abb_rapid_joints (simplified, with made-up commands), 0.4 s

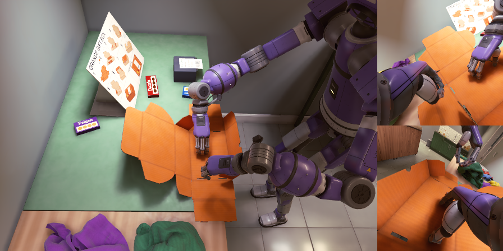R joints 67 7 -48 54 72 -70 -58, 518 30 817, -10 2 -99, 11 99 1, 83, tips 14 -3 124, 21 95 125, 3 95 123, -13 96 122. L joints 42 42 -18 101 52 -68 11, 520 229 916, -4 -19 -98, -97 26 -1, 2, tips 17 -45 118, 21 -59 123, 4 -64 123, -12 -70 122. Torso joints 478. Base. Camera 729 719 1773, -12 -63 -77, -99 12 6
T_ROB_R: MoveAbsJ [66.6,7.5,-47.5,53.5,71.9,-69.5,-58.5], v10, fine, tool0;
T_ROB_R: g_MoveTo 82.8;
T_ROB_R: Set_thumb [14.1,-2.7,124.0];
T_ROB_R: Set_index [20.8,95.1,125.4];
T_ROB_R: Set_middle [3.4,95.2,123.4];
T_ROB_R: Set_ring [-12.8,96.4,121.8];
T_ROB_L: MoveAbsJ [42.1,41.7,-18.4,101.1,52.1,-68.4,10.7], v10, fine, tool0;
T_ROB_L: g_MoveTo 2.2;
T_ROB_L: Set_thumb [16.7,-44.5,118.3];
T_ROB_L: Set_index [21.0,-59.1,122.6];
T_ROB_L: Set_middle [4.1,-64.3,123.2];
T_ROB_L: Set_ring [-12.3,-69.6,121.6];
Set_torso [478.4];
Set_base [0.0,0.0,0.0];

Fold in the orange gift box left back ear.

T_ROB_R: MoveAbsJ [66.4,7.0,-47.8,51.5,71.9,-69.6,-59.5], v30, fine, tool0;
T_ROB_R: g_MoveTo 81.7;
T_ROB_R: Set_thumb [15.0,-0.9,125.0];
T_ROB_R: Set_index [20.7,94.4,125.5];
T_ROB_R: Set_middle [4.0,95.0,125.0];
T_ROB_R: Set_ring [-12.8,96.6,121.8];
T_ROB_L: MoveAbsJ [53.2,38.0,-17.6,74.6,60.9,-69.3,2.5], v300, fine, tool0;
T_ROB_L: g_MoveTo 29.3;
T_ROB_L: Set_thumb [14.5,-25.0,123.9];
T_ROB_L: Set_index [21.0,-69.1,125.2];
T_ROB_L: Set_middle [4.1,-69.0,125.4];
T_ROB_L: Set_ring [-12.3,-69.5,121.6];
Set_base [0.1,-0.1,0.0];
